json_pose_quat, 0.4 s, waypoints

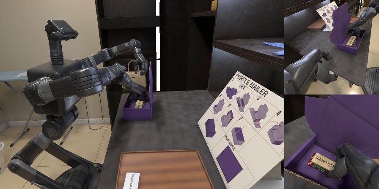R 466 -2 60, 0 17 -98, 100 -1 0, 37, tips 15 11 124, 15 82 126, 7 43 74, -10 40 65, -21 40 59. L 440 286 145, -21 -27 -94, -79 61 0, 41, tips 15 -19 124, 23 -74 126, 6 -75 125, -10 -40 66, -22 -39 60. Base. Camera 575 -917 484, -9 92 -39, 100 8 -4
{"right": {"position": [0.466, -0.002, 0.060], "rotation": [0.061, -0.707, -0.702, -0.062], "gripper": 0.037, "thumb": [0.015, 0.011, 0.124], "index": [0.015, 0.082, 0.126], "middle": [0.007, 0.043, 0.074], "ring": [-0.010, 0.040, 0.065], "little": [-0.021, 0.040, 0.059]}, "left": {"position": [0.440, 0.286, 0.145], "rotation": [0.156, 0.436, -0.883, 0.076], "gripper": 0.041, "thumb": [0.015, -0.019, 0.124], "index": [0.023, -0.074, 0.126], "middle": [0.006, -0.075, 0.125], "ring": [-0.010, -0.040, 0.066], "little": [-0.022, -0.039, 0.060]}, "base": [0.000, 0.000, 0.000]}

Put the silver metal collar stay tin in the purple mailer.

{"right": {"position": [0.458, -0.065, 0.113], "rotation": [0.061, -0.707, -0.702, -0.061], "ring": [-0.010, 0.040, 0.066], "little": [-0.021, 0.039, 0.060]}, "left": {"position": [0.439, 0.286, 0.146], "middle": [0.006, -0.074, 0.125], "little": [-0.021, -0.039, 0.059]}}
